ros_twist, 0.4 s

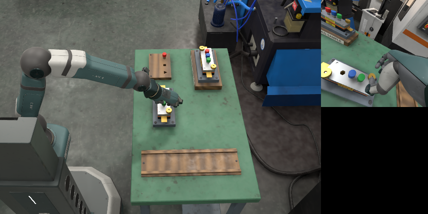R 211 -530 101, 24 4 -97, -10 -99 -7, 20, tips 16 22 106, 17 72 107, 6 44 74. Base. Camera -611 -500 1171, 60 0 -80, 1 -100 1

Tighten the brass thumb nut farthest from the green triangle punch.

twist: {linear: {x: 0.179, y: 0.062, z: -0.003}, angular: {x: -0.35, y: 0.81, z: 1.63}}
gripper: {position: 0.021}
thumb: {thumb_x: 0.000, thumb_y: 0.000, thumb_z: 0.000}
index: {index_x: 0.000, index_y: 0.000, index_z: 0.000}
middle: {middle_x: 0.000, middle_y: 0.000, middle_z: 0.000}
cmd_vel: {linear: {x: 0.000, y: 0.000}, angular: {z: 0.000}}
